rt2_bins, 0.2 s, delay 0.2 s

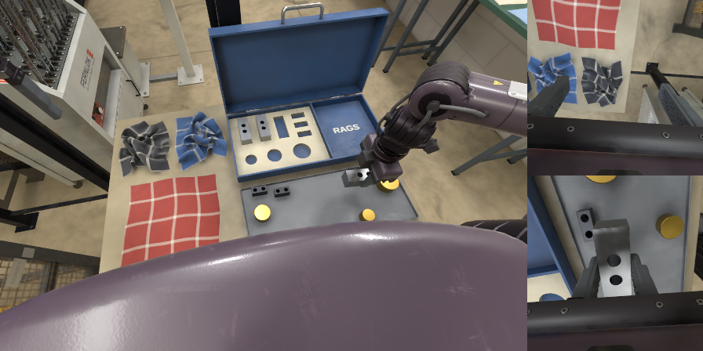R 323 -331 103, 0 1 -100, -100 10 0, 35. L 444 342 356, 0 0 -100, 0 100 0, 110. Base. Head -11 63. Camera 115 -14 635, 44 -9 -89, -20 -98 0

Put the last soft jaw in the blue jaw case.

0 147 140 128 129 127 101 255 128 128 128 128 128 128 0 128 128 128 128 128
